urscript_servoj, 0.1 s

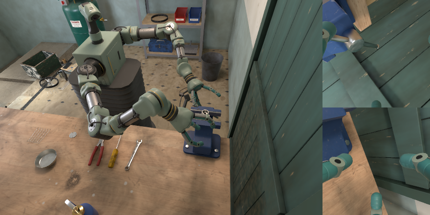R joints 80 57 -42 77 -139 94 -151, 665 -464 1086, 73 10 -68, 51 -74 44, 72, tips 0 -44 146, 38 22 147, -38 22 147. L joints 99 7 -120 83 16 -23 108, 666 -149 927, 61 -68 -41, -27 31 -91, 142, tips 0 82 147, 72 -21 148, -71 -41 147. Torso joints 281. Camera 656 -908 1688, -21 66 -72, 97 23 -8
servoj([1.3926, 0.9894, -0.7317, 1.3503, -2.4206, 1.6486, -2.6436]) # right
rq_move(126) # right
set_thumb([0.000, -0.044, 0.146]) # right
set_index([0.038, 0.022, 0.147]) # right
set_middle([-0.038, 0.022, 0.147]) # right
servoj([1.7264, 0.1247, -2.0959, 1.4460, 0.2830, -0.4047, 1.8869]) # left
rq_move(0) # left
set_thumb([0.000, 0.082, 0.147]) # left
set_index([0.072, -0.021, 0.148]) # left
set_middle([-0.071, -0.041, 0.147]) # left
set_torso([0.281])

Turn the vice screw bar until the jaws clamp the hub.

servoj([1.3929, 0.9876, -0.7326, 1.3469, -2.4214, 1.6477, -2.6445]) # right
set_thumb([0.000, -0.043, 0.146]) # right
servoj([1.7655, 0.0458, -2.1523, 1.2228, 0.3262, -0.2031, 1.8380]) # left
set_index([0.090, -0.051, 0.135]) # left
